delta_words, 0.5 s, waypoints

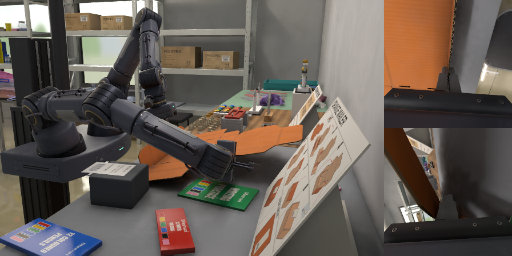R 123 328 942, 30 29 91, -9 96 -28, 0. L -87 320 1162, 28 96 -10, -91 29 31, 2. Base. Camera 1195, 0 24 97, 100 -1 0

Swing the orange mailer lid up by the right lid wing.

R right 0 tipaway 0 L away 1 tipaway 0 open 25
